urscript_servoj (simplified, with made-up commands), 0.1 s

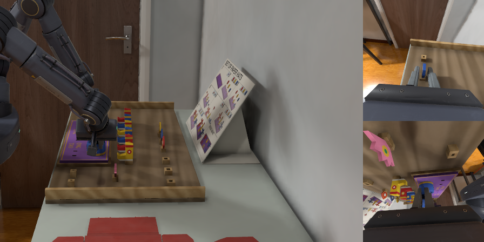R joints 40 38 24 98 11 56 65, 455 -218 89, 0 71 -71, -100 1 1, 6. L joints -49 61 -46 117 -44 46 144, 387 284 63, 0 79 -61, 100 0 0, 22. Torso joints 513. Base. Camera 515 -1694 631, 12 95 -30, 99 -11 4
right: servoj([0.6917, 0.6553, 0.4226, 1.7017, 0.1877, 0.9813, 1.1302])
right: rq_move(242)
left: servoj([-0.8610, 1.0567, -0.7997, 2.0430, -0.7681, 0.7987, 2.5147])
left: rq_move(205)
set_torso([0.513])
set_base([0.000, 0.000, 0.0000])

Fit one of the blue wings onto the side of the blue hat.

right: servoj([0.6838, 0.6548, 0.4240, 1.7106, 0.1908, 0.9694, 1.1352])
right: rq_move(255)
set_base([0.000, 0.000, -0.0003])
